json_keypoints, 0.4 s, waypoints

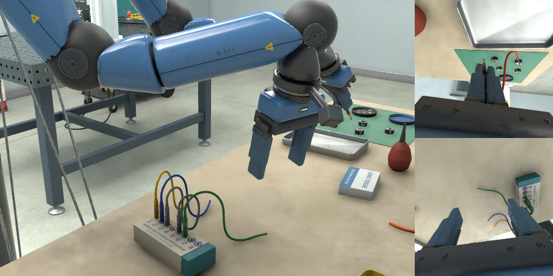R 558 -73 171, -16 13 -98, -63 -77 0, 78. L 668 437 131, 38 48 -79, -78 62 0, 7. Base. Camera 625 -789 482, -23 91 -36, 97 25 0
{"right": {"points": [576.6, -89.0, 288.8, 588.6, -35.3, 171.5, 526.5, -111.1, 171.3]}, "left": {"points": [622.3, 378.9, 226.0, 657.7, 445.1, 131.4, 678.9, 428.3, 131.5]}, "base": [0.0, 0.0, 0.000]}

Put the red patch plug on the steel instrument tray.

{"right": {"points": [577.7, -88.9, 288.1, 589.1, -34.5, 171.0, 527.5, -110.6, 170.6]}, "left": {"points": [618.5, 380.2, 157.5, 656.1, 444.6, 63.0, 671.9, 432.3, 63.0]}, "base": [0.3, 0.3, 0.000]}
